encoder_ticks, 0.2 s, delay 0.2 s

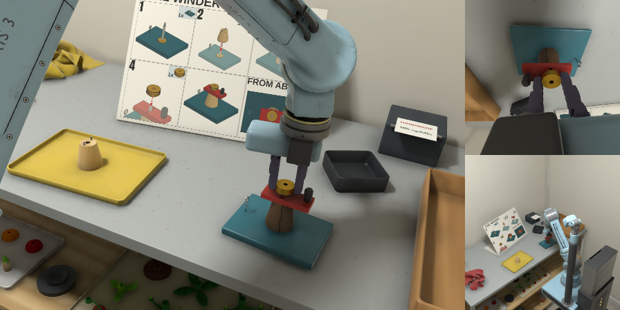R joints -1 33 -37 104 9 59 107, 505 -210 917, 0 0 -100, -17 99 0, 26. Torso joints 452. Base. Camera -37 -313 1287, 80 30 -52, 40 -92 7
2037,2426,1629,3235,2153,2721,3262,26,452,0,0,2048

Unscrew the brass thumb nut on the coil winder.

2145,2400,1806,3222,2042,2692,2770,0,452,0,0,2048
